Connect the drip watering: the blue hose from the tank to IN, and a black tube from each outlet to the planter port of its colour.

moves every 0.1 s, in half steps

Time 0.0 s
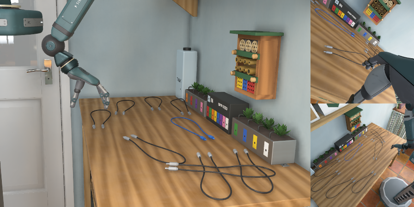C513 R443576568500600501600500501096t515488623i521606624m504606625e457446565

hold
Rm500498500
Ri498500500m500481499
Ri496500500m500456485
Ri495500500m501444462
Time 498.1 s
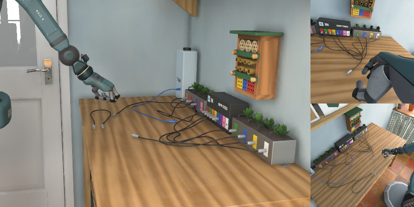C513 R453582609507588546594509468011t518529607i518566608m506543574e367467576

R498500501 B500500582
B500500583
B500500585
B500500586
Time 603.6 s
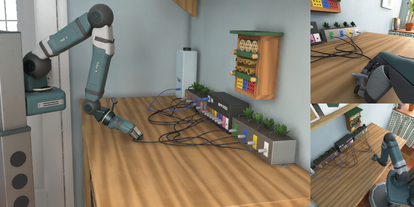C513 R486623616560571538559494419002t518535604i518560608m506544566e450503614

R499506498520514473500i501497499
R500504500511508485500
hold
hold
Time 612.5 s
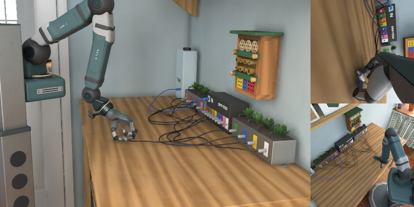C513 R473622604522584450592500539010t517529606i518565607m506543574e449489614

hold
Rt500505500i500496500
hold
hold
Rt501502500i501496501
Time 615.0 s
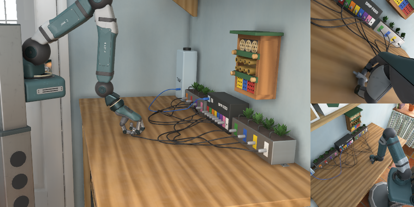C513 R479623626501600506598500483001t517535605i519558607m507545562e447483624

Rt501506498i501493497
Rt501507497i501492496
R500504503503502500500i501493497
R507504513510510497500t501505498i501494497
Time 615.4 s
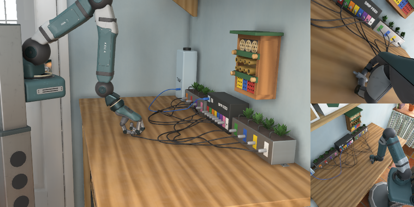C513 R479623626502600508598500481001t517535604i519557607m507545562e447483624

R515504524519520492500t501504499i501495498
R520504535529528486500t501503500i501496498
R525504541536534482500
R526504543541536478500t501503500
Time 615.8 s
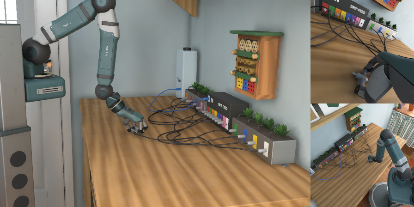C513 R483623633513596525593497463002t517535605i519558607m507545562e449486627

R526506543543534474500i500497499
R524506540542530470500t501503500
R521508536543526467500t501502500
R518508529541522468500
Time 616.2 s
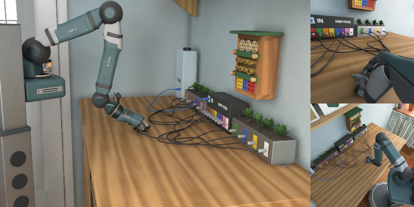C513 R489623643542577549580495440002t519535605i518558607m507545562e456497632

R515506524536516472500
R511506519530512476500t499502500
R508506514522508482500t500504499
hold
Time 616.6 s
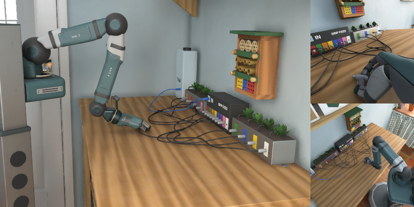C513 R492622646556559558574495433002t518535606i518558607m506545562e461509635

hold
hold
hold
R501506502502500499500
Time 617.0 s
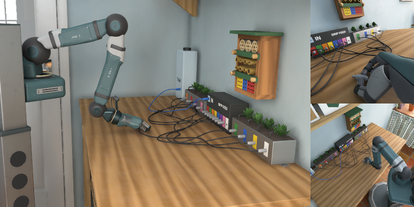C513 R492622646556559558574495433002t519535606i518558607m506545562e461509635

hold
Rt500505498i501494498m500500502
Rt501513493i503487493m500499503
Rt502522486i504480486
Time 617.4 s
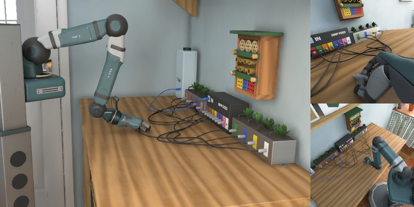C513 R492622646557559558574495433001t519535606i518558607m506545562e461510635

Rt503526483i506477483m500500502
Rm500501501
Rm500501500
R502502503t503525482i506476482
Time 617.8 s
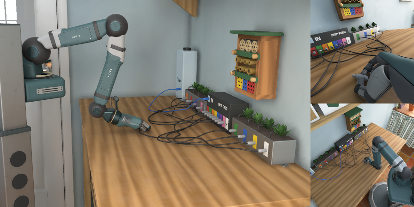C513 R492622646557559558574495433000t519536606i518558608m506545563e461510635

R504486502
R510464500501500502500
R533448494505504506500t503525482
R559446487511510512500t503521486i505479486m500501499
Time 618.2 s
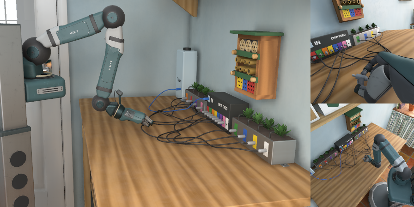C513 R497615646556559558573499431000t518536606i518558608m506545563e458501634

R580452482514514517500t502518489i504482489m500501498
R592460478516516523500t501514492i503486492
R596474476517518524500t501517490i503484490
R597486474519520526500t502519487i504482487
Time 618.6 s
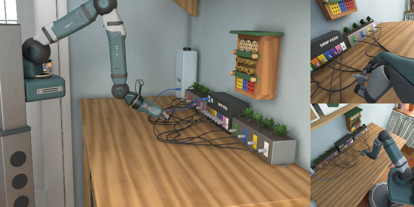C513 R516608642554560559562519424001t518536606i519558608m506546561e450488631

R600496475520522528500t503522485i505480485m500499501
R600502475521522529500t503524483i505478483
R601504472519524530500t504526481i506476481
R599504470518524529500
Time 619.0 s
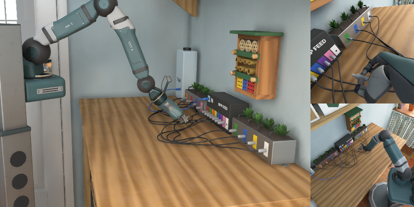C513 R537608637551562560543542420000t518536606i518558608m506545562e451489629

R598504472517524527500
R595506474516524526500
R588508479514520522500
R581512486510516517500
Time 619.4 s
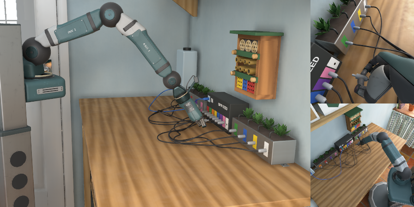C513 R554609633550564559524555420000t518536606i518558608m506545562e457499628

R568516495505510511500
R558520502503504505500
R548520505501500502500
R539518506
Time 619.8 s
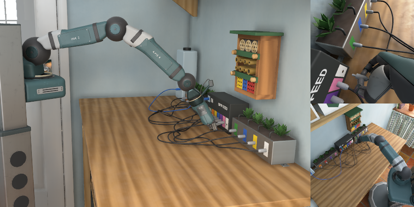C513 R568614634548565559517559421000t518536606i518558608m506545562e462512628

R522512504
Rt503525482i506477482
Rt503523484i505478484
Rt502519487i504481487m500501499
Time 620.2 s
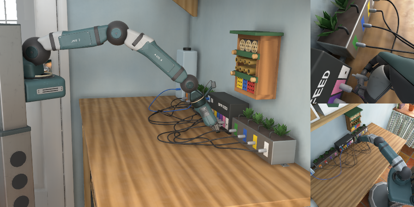C513 R570615634548565559517559421000t518536606i518558608m506545562e463516628

R500498500t501515491i503485491
R504496502501502502500t501513493i502487493
R510492503502504503500i502487492
R512494503
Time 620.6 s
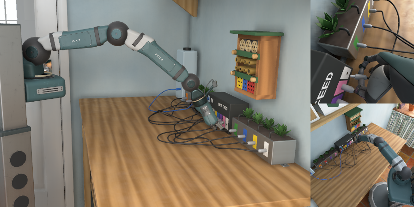C513 R571614634549565558515560421000t516536607i525556608m506546561e463517628

R512498503t504513492m500499501
R510500503
R507498503
R504498502
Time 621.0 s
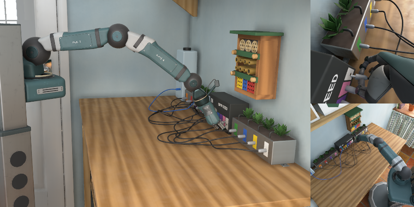C513 R573613635548565559515560421000t516536607i524556608m506545562e464519629

hold
Rt506514492
hold
hold
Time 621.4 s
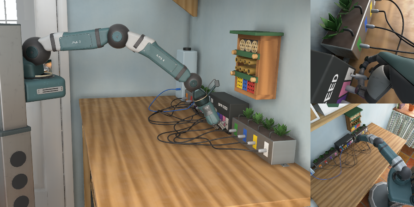C513 R573614635548565559515560421000t517536607i524556608m506545562e464519629

hold
hold
hold
hold
hold
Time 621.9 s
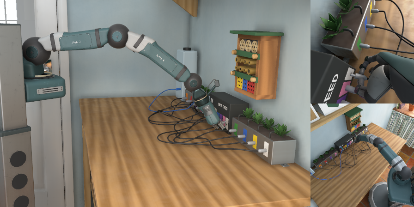C513 R573614635548565559515560421000t517536607i524556608m506545562e464519629

R500510507515528521500t506514491i497487492
R502520516525552539500
R503518515518542532500t506516490i498486491
R506506508507518513500t503518489
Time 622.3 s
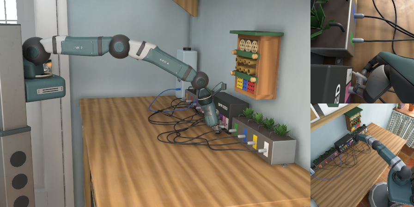C513 R573616637550567555487568428000t521536606i519557608m506545562e465531630

R506492498t501517490
R505488494500502497500t500513493i502489493
R505492494
hold
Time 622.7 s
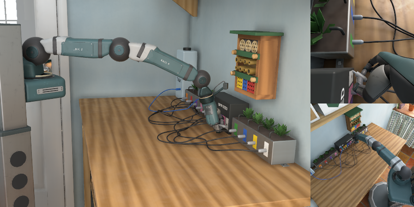C513 R574615636552567553483569430000t522536606i519558608m506545562e465533630

Rt500515492i502486491
Rt501517490i503483489
Rt501521487i504480486
R494498499t502523484i505478483
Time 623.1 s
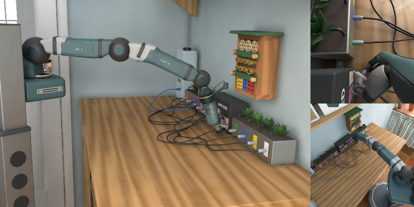C513 R574615636552567553483569430000t522537605i518558608m506545562e465533630

R486500498t501520487i505481486
R477496495t500516491i504484490m500501499
R470496492t499512494i503487493
R467494492i503487492
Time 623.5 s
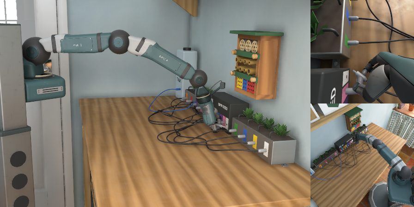C513 R570614635552567553483569430000t522537606i518558608m506546561e464524630

R468496493t499511494i502488493
R478496496500500503500m500500501
hold
hold
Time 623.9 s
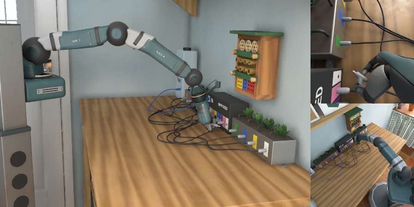C513 R566614634552567553482569430000t522537606i518558609m506546562e463517629

Ri503488492
R500500500500498500500
R499500498498494497500
R499500498497486495500i499486491
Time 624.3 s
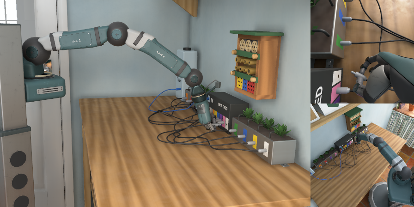C513 R566614634551568553484568429001t521536606i524558609m506546562e463517629

R499500498494482495500
R500500500493480493500
R502500499493480493500i502488493
R500500497493480493500
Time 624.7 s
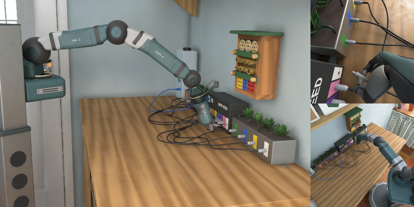C513 R565614634546568557497565424000t520536606i518557608m506546562e463516629

R500500497493480493500
R500502500491480491500
R500502500491480491500i500487492
R500500497491480494500
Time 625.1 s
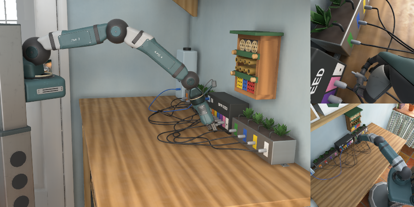C513 R565614634542569559512560421001t520536606i521558608m506546562e462514628

R500500497491482494500
R502500499491482494500
R502500499490482493500
R502500499490480493500
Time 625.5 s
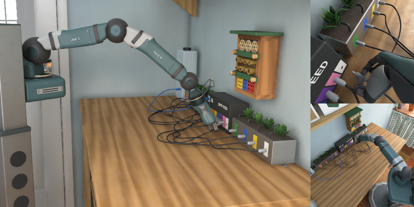C513 R566614634537572559525554419000t520536606i519558608m506546562e462514628

R502500499490480493500
R504500499491482494500
R514500502492486496500
R523498505495490496500
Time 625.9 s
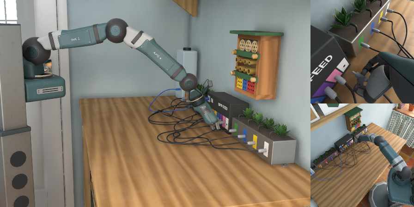C513 R567614633532574559538547420000t520536606i519558608m506546562e462515627

R525500507
R523500505
R515500504
hold
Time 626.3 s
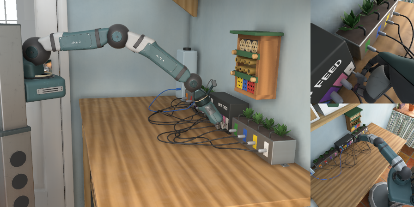C513 R571615634532575559540546420000t520536606i519558608m506546562e464520628

hold
hold
R501500502508514511500
R501500502512524521500
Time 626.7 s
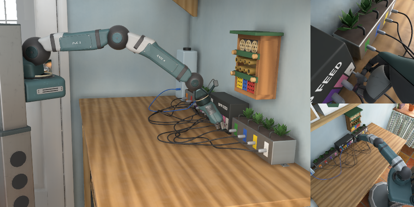C513 R571614635532574559532550420000t520536606i519558608m506546562e464521628

R502500503510518517500t500513493i502486491
R504500502t501516491i503484489
R503498500501502502500
R500500500t500512494i501487492
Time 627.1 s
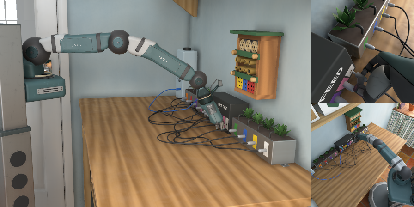C513 R572614635531574560525554420000t520536606i518557608m506546562e464525628

hold
hold
Ri497487491
hold
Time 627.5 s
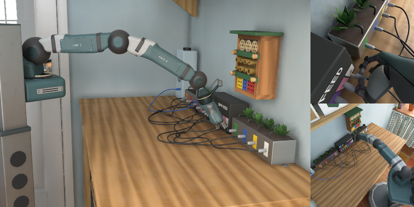C513 R572614635531574560525554420000t517536607i522557608m506546562e464525628

Rt504513493m500499500
Ri502488493
hold
hold
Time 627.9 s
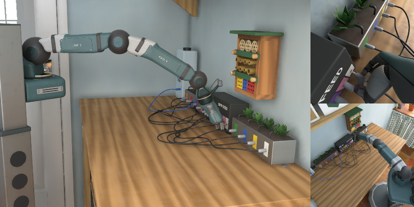C513 R572614635531574560525554420000t519536607i518557608m506545562e464525628

R503500500
R506500501501502502500
R508500501
R510498503
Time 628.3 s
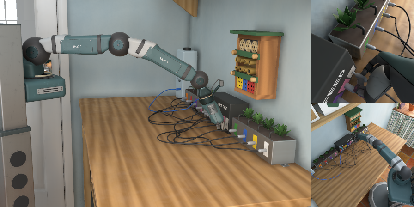C513 R573614635531574560524555420000t519536607i518557608m506545562e465527628

R507498503
R506496501
Rt502516491i503486491
Rt503518489i504484489
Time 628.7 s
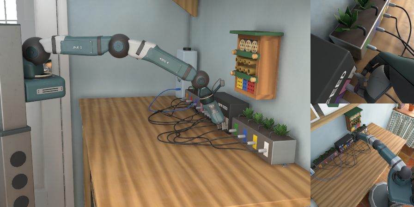C513 R574614635531574560523555420000t519536606i518557608m506545562e465529628

Rt503521487i504481487
Rt503523485i505479485
Rt504526481i506477481
R506496501
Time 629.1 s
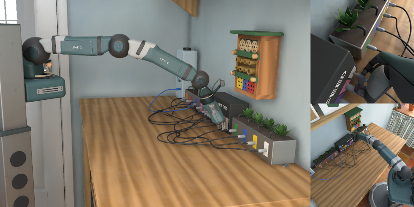C513 R574614635531574560523555420000t519536606i518557608m506545562e465529628

R508494501
R512494503503504493500t504525482
R513492505503508488500
R513490505502506489500
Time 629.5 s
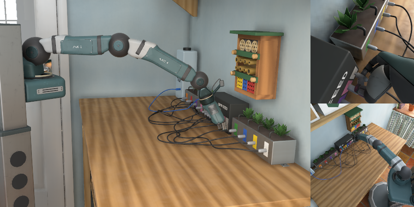C513 R575614636536572560523555420000t519537606i518558608m506545562e465528629

R513488505501502494500
R520486508
R526486509
R527486510501500494500t504524482i506475481
